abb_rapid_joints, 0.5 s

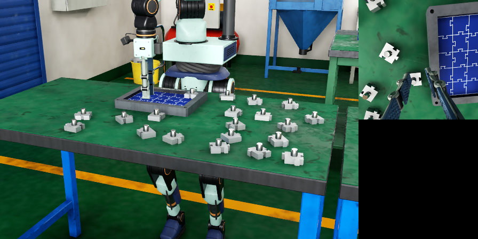R joints -29 38 -34 107 30 45 58, 502 22 92, -1 0 -100, -98 -18 1, 37. Torso joints 400. Base. Camera 1764 652 480, -87 -36 -33, -38 93 0
MoveAbsJ [-29.3,37.8,-34.4,107.3,29.9,44.5,58.1], vmax, fine, tool0;
g_MoveTo 37.1;
Set_torso [400.1];
Set_base [0.0,0.0,0.0];

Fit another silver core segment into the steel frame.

MoveAbsJ [-29.9,49.9,-29.9,81.7,27.8,55.5,61.0], vmax, fine, tool0;
Set_base [-0.1,0.2,0.0];
